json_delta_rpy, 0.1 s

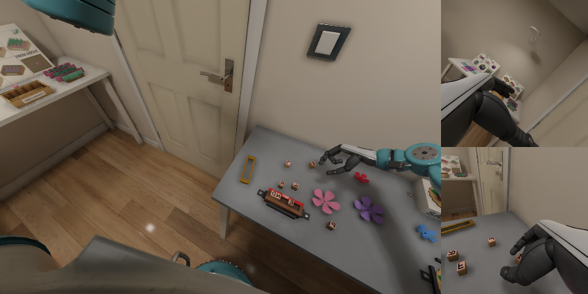R 540 -259 77, -27 52 -81, 89 46 0, 15, tips 15 25 124, 15 68 126, 6 43 74. L 451 368 542, 93 35 -10, 35 -94 0, 96, tips 15 12 123, 21 -106 124, 4 -106 125. Base. Camera 141 20 561, 62 17 -77, 26 -96 0

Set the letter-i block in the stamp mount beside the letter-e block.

{"right": {"position": {"x": 10.4, "y": -8.0, "z": -2.2}, "rotation": {"roll": 0.2, "pitch": -0.1, "yaw": -2.2}}}
